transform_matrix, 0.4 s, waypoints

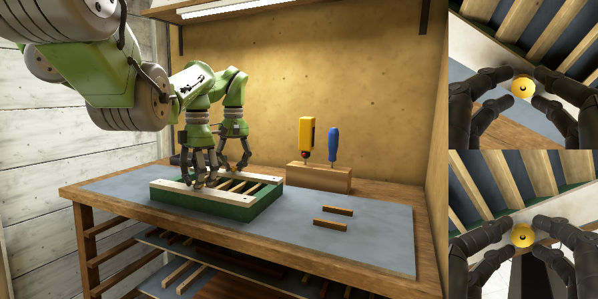R 374 -51 82, -1 0 -100, -22 -97 1, 19, tips 18 -18 147, 18 18 147, -18 18 146, -18 -17 147. L 556 -24 82, 0 0 -100, -67 74 0, 19, tips 18 17 146, 18 -18 146, -18 -18 146, -18 17 146. Base. Camera -146 -565 310, 76 62 -20, 63 -77 -1
right matrix: 0.974 -0.225 -0.007 0.374 -0.225 -0.974 -0.004 -0.051 -0.006 0.006 -1.000 0.082; gripper: 0.019; thumb: 0.018 -0.018 0.147; index: 0.018 0.018 0.147; middle: -0.018 0.018 0.146; ring: -0.018 -0.017 0.147
left matrix: -0.742 -0.670 -0.001 0.556 -0.670 0.742 0.004 -0.024 -0.002 0.004 -1.000 0.082; gripper: 0.019; thumb: 0.018 0.017 0.146; index: 0.018 -0.018 0.146; middle: -0.018 -0.018 0.146; ring: -0.018 0.017 0.146
base: 0.000 0.000 0.000

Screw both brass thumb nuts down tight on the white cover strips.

right matrix: 0.844 0.536 -0.002 0.375 0.536 -0.844 -0.003 -0.052 -0.004 0.002 -1.000 0.080; gripper: 0.003; thumb: 0.018 -0.009 0.147; index: 0.018 0.009 0.147; middle: -0.018 0.009 0.146; ring: -0.018 -0.009 0.147
left matrix: -0.004 -1.000 0.000 0.555 -1.000 0.004 0.008 -0.024 -0.008 0.000 -1.000 0.079; gripper: 0.005; thumb: 0.018 0.010 0.146; index: 0.018 -0.010 0.146; middle: -0.018 -0.009 0.147; ring: -0.018 0.011 0.146
